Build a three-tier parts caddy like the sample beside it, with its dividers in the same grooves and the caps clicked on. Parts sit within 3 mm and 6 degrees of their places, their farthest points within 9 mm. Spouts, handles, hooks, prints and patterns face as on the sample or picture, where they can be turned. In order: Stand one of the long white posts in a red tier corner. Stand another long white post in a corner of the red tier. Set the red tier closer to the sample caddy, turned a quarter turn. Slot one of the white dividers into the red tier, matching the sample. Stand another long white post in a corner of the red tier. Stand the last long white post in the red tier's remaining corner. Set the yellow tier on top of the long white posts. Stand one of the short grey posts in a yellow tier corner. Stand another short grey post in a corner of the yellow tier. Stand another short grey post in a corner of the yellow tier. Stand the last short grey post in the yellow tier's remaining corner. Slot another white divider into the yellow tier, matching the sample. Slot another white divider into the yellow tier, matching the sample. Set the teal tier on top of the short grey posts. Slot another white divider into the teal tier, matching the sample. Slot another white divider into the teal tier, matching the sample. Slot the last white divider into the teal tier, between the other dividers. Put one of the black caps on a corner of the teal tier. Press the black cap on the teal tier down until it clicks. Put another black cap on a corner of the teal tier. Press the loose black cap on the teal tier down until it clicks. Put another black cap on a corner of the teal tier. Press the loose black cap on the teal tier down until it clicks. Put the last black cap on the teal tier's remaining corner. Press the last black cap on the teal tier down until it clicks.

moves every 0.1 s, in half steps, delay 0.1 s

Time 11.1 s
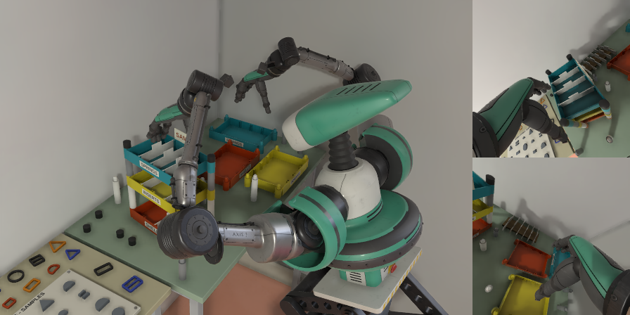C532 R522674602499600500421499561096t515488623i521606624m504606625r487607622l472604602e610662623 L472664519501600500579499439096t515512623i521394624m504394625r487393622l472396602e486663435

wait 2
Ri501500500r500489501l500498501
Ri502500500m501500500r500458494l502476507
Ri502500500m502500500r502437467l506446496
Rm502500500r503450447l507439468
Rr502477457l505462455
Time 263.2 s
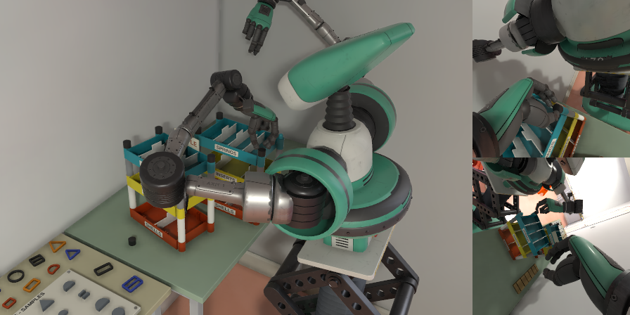C532 R522639630467594498489495401016t515531624i524563626m506562626r490541566l478539560e595643628 L526677544500600499408500462013t515467625i524438625m506440625r490460566l479461560e470655467

L500502500t500496500i500505500
Lt500498500i500503500m500501500
L501502499t500492497i499503499m500504498r500500499l500500499
L501504499t500499500i500502500m500501500r500501500
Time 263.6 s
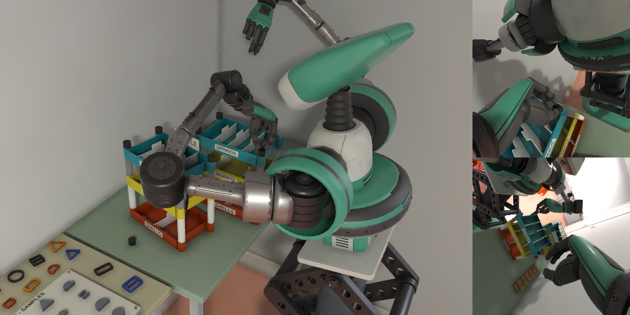C532 R522639630467594498489495401016t515531624i524563626m506562626r490541566l478539560e595643628 L526677544500600499408500462005t515463625i524443625m506444625r490460566l479461560e470655467

L500508500t500495498i499503499m500503499r500500499
L500512500499500499500t501490497i499505498m500504498r500500497l501500498
L500516500t500502501i500500501m500497502r500500501l500500501
L499520499i500497501m500496502r500500501l500500501
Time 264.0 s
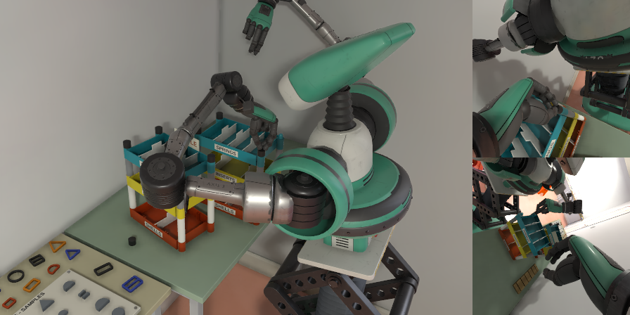C532 R522639630467594498489495401016t515531624i524563626m506562626r490541566l478539560e595643628 L526678544500600499408500462000t515458623i523446624m506448623r490460565l479461559e470655467

L500524500497500500500t500499500i500499500m500498501r500500501l500500501
L500528500t501498499i500500499m500499501r500500497l501500498
hold
L501526499497502500500i500501500r500500497l501500497
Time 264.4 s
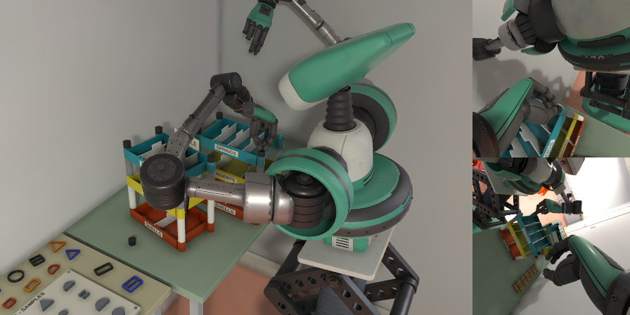C532 R522639630467594499489495401016t515531624i524563626m506562626r490541566l478539560e595643628 L526678544501600499408500461000t515458623i523446624m506448623r490460565l479461559e470656467

Lr500500497
Lr500499498l500499498
L499526499
L499530499
L500532497
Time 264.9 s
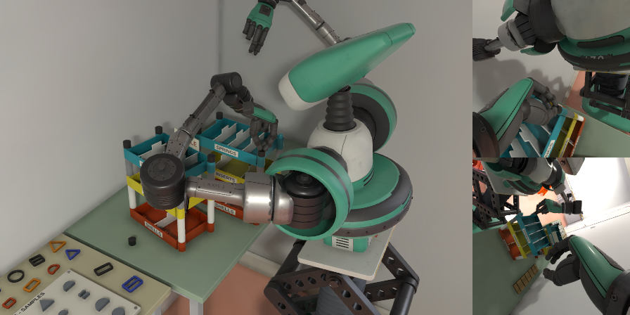C532 R522639630467594499489495401016t515531624i524563626m506562626r490541566l478539560e595643628 L527678544501600499408500462000t515459623i523446624m506449623r490459561l479460555e470656467

hold
hold
hold
L496498502t501499500i500498501m500497502e500492500
L490468502500500500500t500508501i501491501m501489502r500500502l500500502e501478501
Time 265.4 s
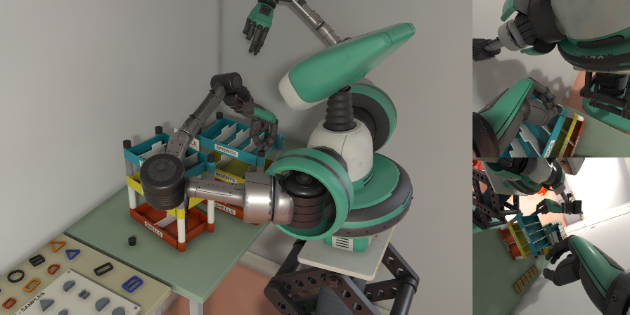C532 R522639630467594499489495401016t515531624i524563626m506562626r490541566l478539560e595643628 L527678544501600499408500462000t515459623i523446624m506449623r490459561l479460555e470655467

L484462491t500518502i501484501m501482502r500501503
L475474468t500520501i500483500m500482501r500501503
L462486439m500488501r500500502l500500502
L447486419i500495500r500500502
